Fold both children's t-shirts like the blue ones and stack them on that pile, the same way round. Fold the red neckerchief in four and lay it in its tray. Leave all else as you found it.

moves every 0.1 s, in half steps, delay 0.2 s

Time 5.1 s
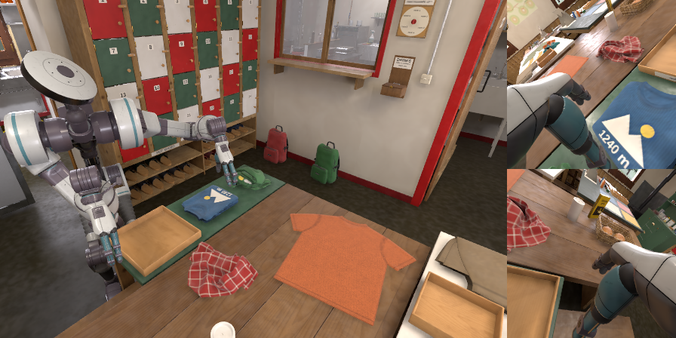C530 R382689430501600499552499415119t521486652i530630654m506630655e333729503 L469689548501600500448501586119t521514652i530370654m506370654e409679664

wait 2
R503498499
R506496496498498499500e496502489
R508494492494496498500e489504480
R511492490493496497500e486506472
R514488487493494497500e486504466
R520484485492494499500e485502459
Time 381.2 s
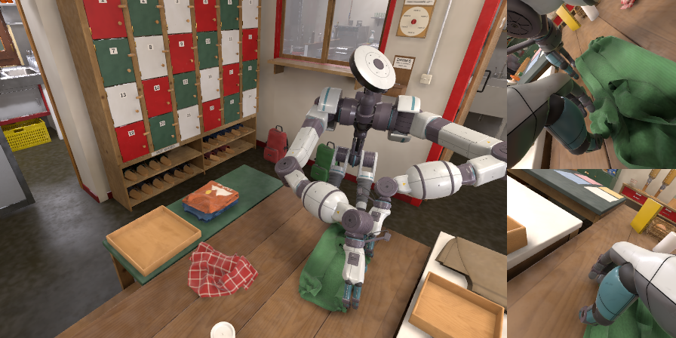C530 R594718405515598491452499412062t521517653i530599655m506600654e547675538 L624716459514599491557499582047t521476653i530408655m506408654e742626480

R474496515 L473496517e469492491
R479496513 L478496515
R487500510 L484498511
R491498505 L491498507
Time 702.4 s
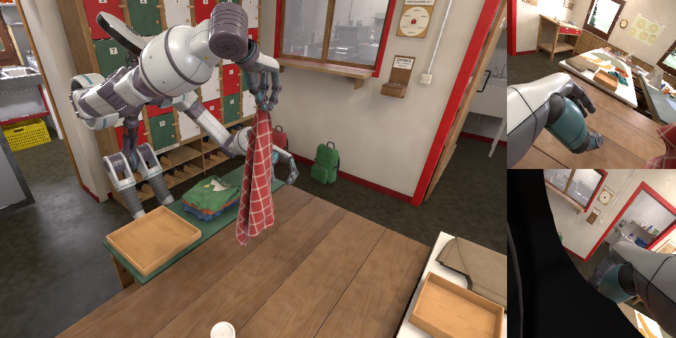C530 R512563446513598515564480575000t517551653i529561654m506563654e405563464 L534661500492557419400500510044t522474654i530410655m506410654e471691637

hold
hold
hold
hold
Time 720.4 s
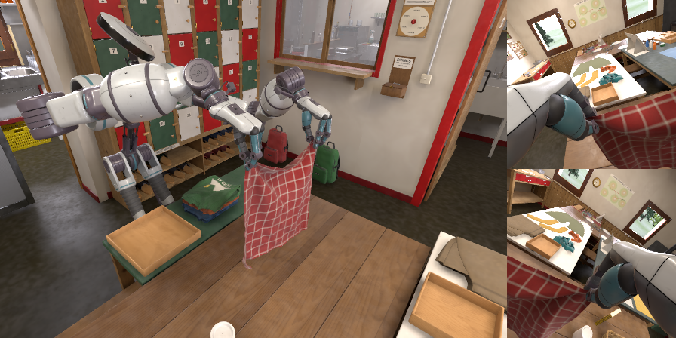C530 R502594417514598488574482436000t519551653i530562655m506562654e362572436 L560610481503596471417518553000t521453654i530436655m506440654e509628602

R501524494 L498478504516508489500
R499518497 L497484501512504492500
R499510497 L497490501508502497500
R500504500 L497496501503502499500
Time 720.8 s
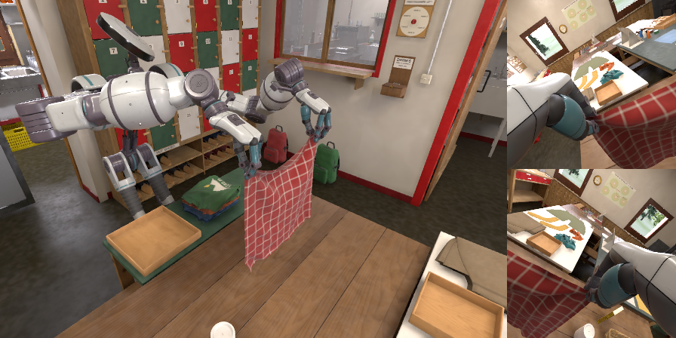C530 R502601415513598488575482436000t519551653i530562655m506562654e361575435 L560604483511598485424518562000t521453654i530436655m506440654e510620600

hold
hold
hold
hold
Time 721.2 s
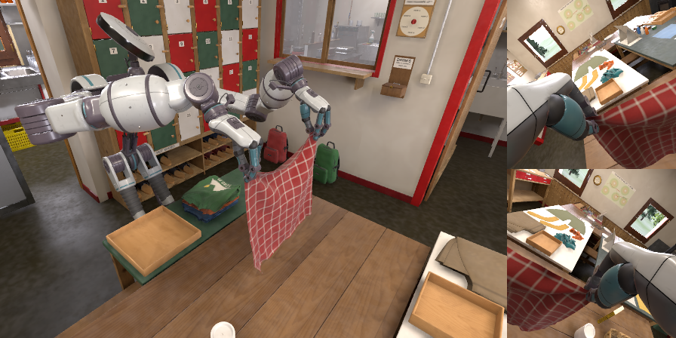C530 R502603415513598488575482436000t519551653i530562655m506562654e360575435 L560603484513598489425517564000t521453654i530436655m506440654e510618599

hold
hold
hold
hold
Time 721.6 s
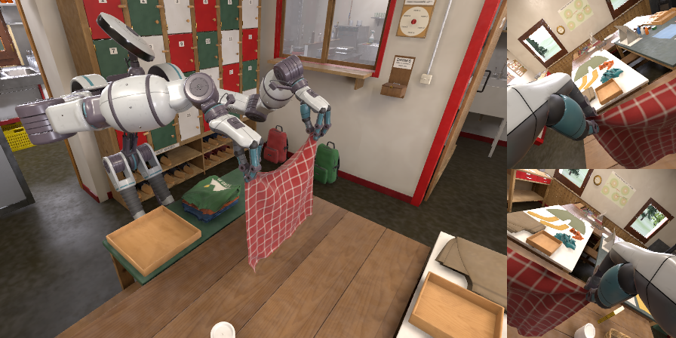C530 R502603415513598488575482436000t519551653i530562655m506562654e360575435 L560603484513598488425517564000t521453654i530436655m506440654e510618599

hold
hold
hold
hold
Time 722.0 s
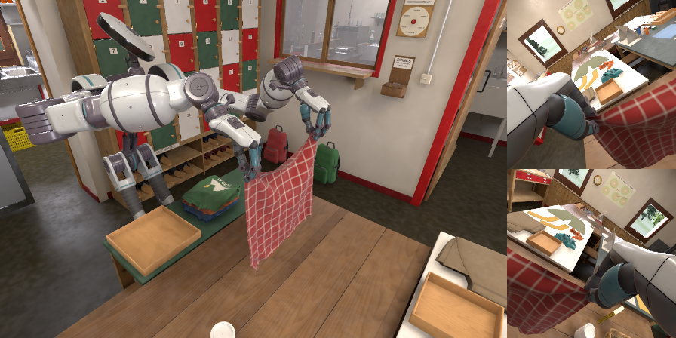C530 R502603415513598488575482436000t519551653i530562655m506562654e361575435 L560603484513598488425517564000t521453654i530436655m506440654e510618599

hold
hold
hold
hold
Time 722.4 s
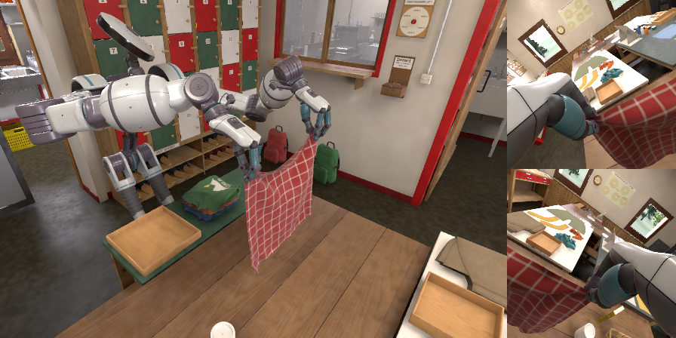C530 R502603415513598488575482436000t519551653i530562655m506562654e360575435 L560603484513598488425517564000t521453654i530436655m506440654e510618599

hold
hold
hold
R503502497 L503502497
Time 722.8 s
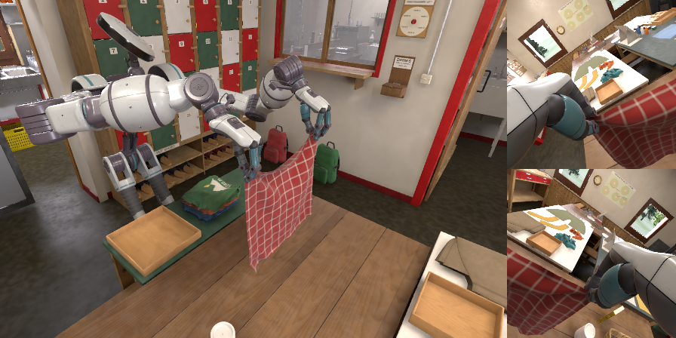C530 R502603415513598488575482436000t519551653i530562655m506562654e360575435 L560603484513598488425517564000t521453654i530436655m506440654e510618599

R508506491 L509506493
R518512484 L520512485
R526518476 L527516477
R532522470 L534520471
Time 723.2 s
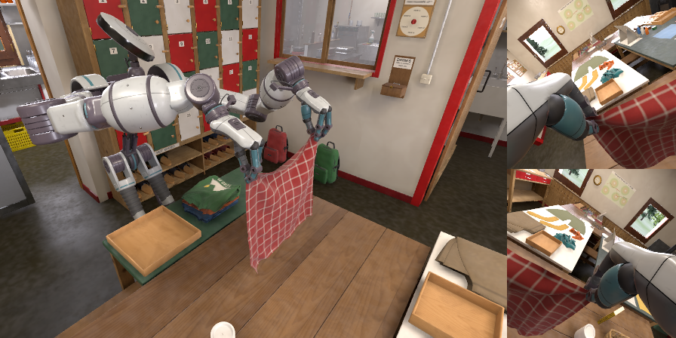C530 R503603414513598488575482436000t519551653i530562655m506562654e361576435 L561604483513598488425517564000t521453654i530436655m506440654e510618598

R537524466e535510511 L539524471501500498500
R537524466e534506512 L539524469
R537524466 L541522470
R537524466 L541522470
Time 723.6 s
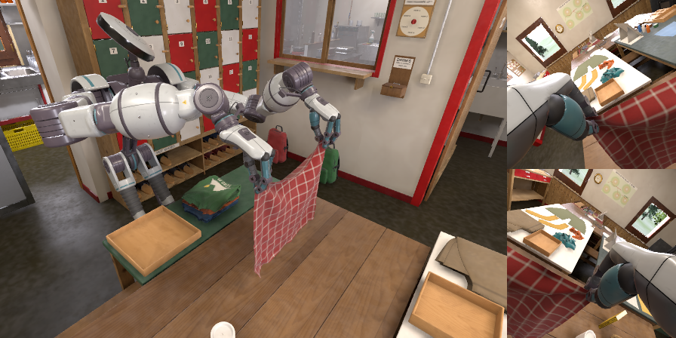C530 R510608408513599489575483436000t519551653i530562655m506562654e368578437 L569608477513599489425517564000t521453654i530436655m506440654e509617593

R538526466 L539524469
R537524464 L540524467
R537524466500498500500 L540522467
R533522469 L538520473
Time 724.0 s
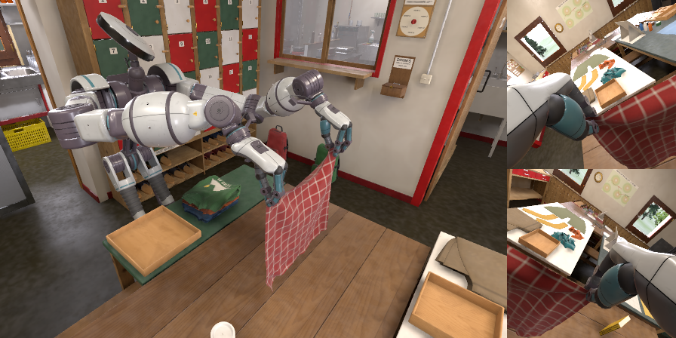C530 R518613401513599489575483436000t519551653i530562655m506562654e377581440 L577613470513599489425517564000t521453654i530436655m506440654e506615586

R529518473 L530516476
R521512483 L521512483
R513506490e513496510 L513506490
R504502495e503494503 L508502497
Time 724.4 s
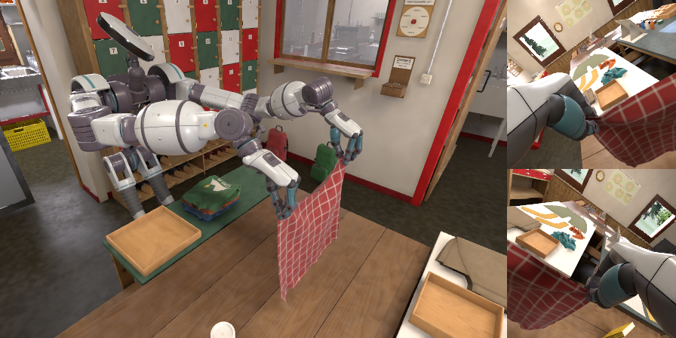C530 R525618394512599490575484436000t519551653i530562655m506562654e386584445 L585618464513599489425516564000t521453654i530436655m506440654e504612579

hold
hold
hold
R497506501 L497506503
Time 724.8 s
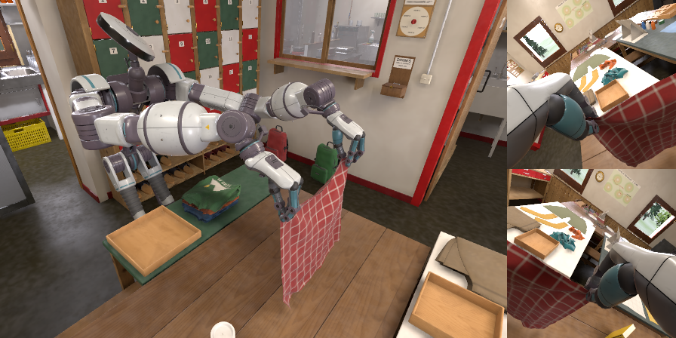C530 R526618393513599489575483436000t519551653i530562655m506562654e388584446 L586618464513599489425517564000t521453654i530436655m506440654e503611577

R493512506 L493512506e506508516
R484524511 L486522512501500503500
R478530517501500503500 L479530519
R472542520503502503500 L471542522503500503500
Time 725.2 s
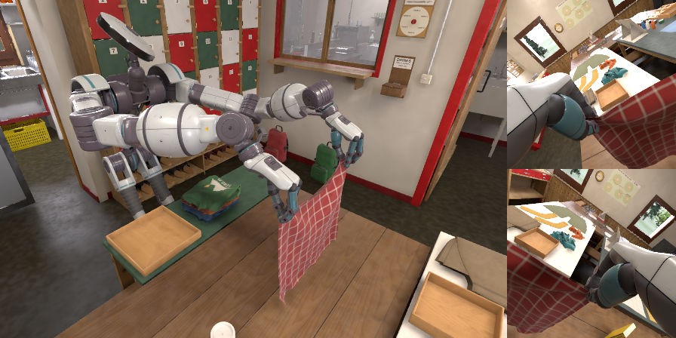C530 R525620394513599489575483436000t519551653i530562655m506562654e387585445 L585620464514598489425517564000t521453654i530436655m506440654e504613578

R469544526503502503500 L469546526503500503500
R468546530503500503500 L468546530503502503500
R466544529 L465544531503502503500
R463542530504500502500e459510480 L465542531
